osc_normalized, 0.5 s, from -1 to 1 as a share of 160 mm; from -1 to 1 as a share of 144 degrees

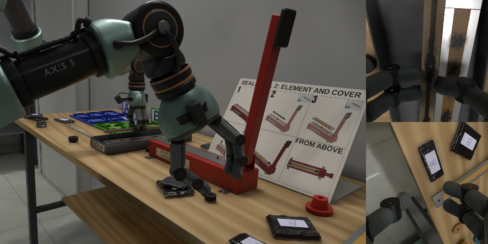R 427 -275 148, 47 -5 -88, 88 2 47, 36, tips 0 -27 146, 12 26 147, -12 26 147. L 479 432 58, 0 0 -100, -20 98 0, 11, tips 0 16 129, 12 -12 130, -12 -12 130. Base. Camera 193 -683 324, 38 90 -19, 92 -38 4

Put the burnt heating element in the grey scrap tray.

[0.000, 0.000, 0.000, 0.000, 0.000, 0.000, 0.42, 0.000, 0.000, 0.000, 0.000, 0.000, 0.000, 0.000, 0.000, 0.000, 0.000, -0.001, -0.261, 0.000, 0.000, 0.000, 1.00, 0.000, 0.000, 0.000, 0.000, 0.000, 0.000, 0.000, 0.000, 0.000, 0.000, 0.000, 0.000]
